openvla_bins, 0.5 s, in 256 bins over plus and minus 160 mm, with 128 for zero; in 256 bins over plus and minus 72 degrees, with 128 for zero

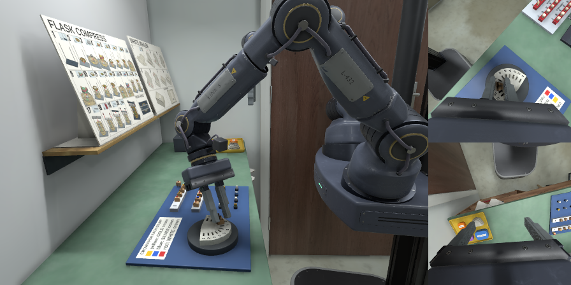R 155 -173 990, 5 96 27, -23 27 -93, 110. L 15 165 550, 30 94 -18, -86 18 -47, 20. Camera 368, -5 -96 -27

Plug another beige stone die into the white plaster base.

128 128 128 128 128 128 255 119 102 142 129 137 130 46
